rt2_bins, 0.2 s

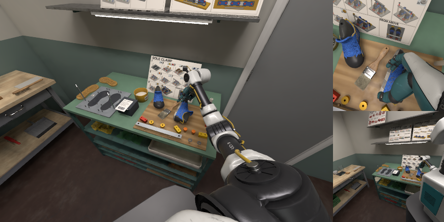R 556 -435 144, 9 65 -76, 49 -69 -53, 66, tips 15 6 124, 23 87 125, 6 88 125, -10 40 66, -22 39 60. Base. Head -30 45. Camera 66 -46 670, 61 -35 -71, -50 -87 0

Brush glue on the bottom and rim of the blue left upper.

0 142 141 123 104 113 179 78 128 128 128 128 128 128 128 128 128 128 128 128 128 128 128 128 128 128 128 128
